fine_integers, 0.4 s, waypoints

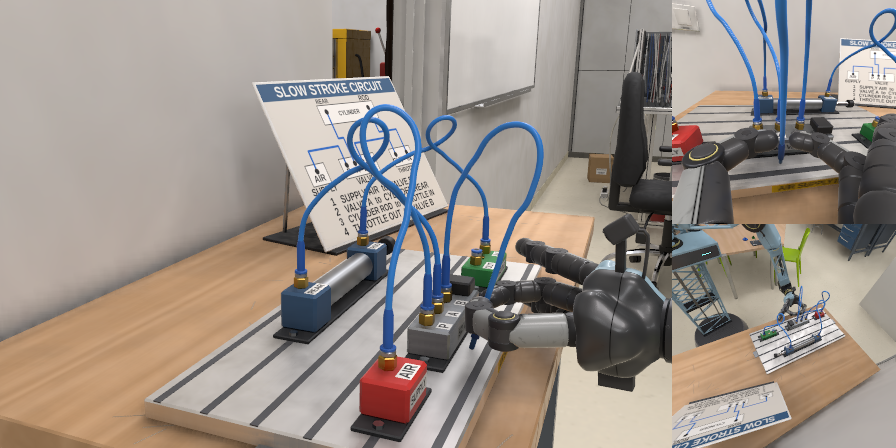R 728 397 70, 90 -42 -7, -42 -91 1, 12, tips 0 -19 158, 30 122 159, 0 16 160, -30 125 157. Base. Camera 783 1074 319, 14 -96 -24, -99 -14 0
72794,39733,6982,20465,-4490,19141,1190,0,-1915,15760,3034,12203,15943,0,1605,16009,-3034,12471,15665,0,0,0

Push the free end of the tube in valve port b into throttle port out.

72792,39729,6985,20464,-4489,19141,38,0,-1204,15757,3034,12500,15664,0,774,16013,-3034,12488,15647,8,0,2
